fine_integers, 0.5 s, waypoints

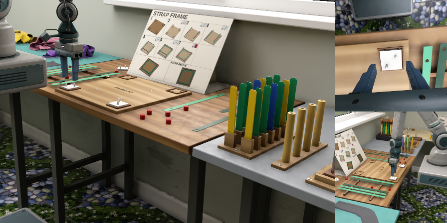R 362 47 60, 0 0 -100, 1 100 0, 54. Base. Camera -492 -1229 422, 70 65 -31, 69 -72 3
36246,4698,6004,168,31409,-69,5398,0,0,0

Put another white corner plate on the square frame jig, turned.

41943,9296,7985,3106,31264,-43,5998,0,1,0
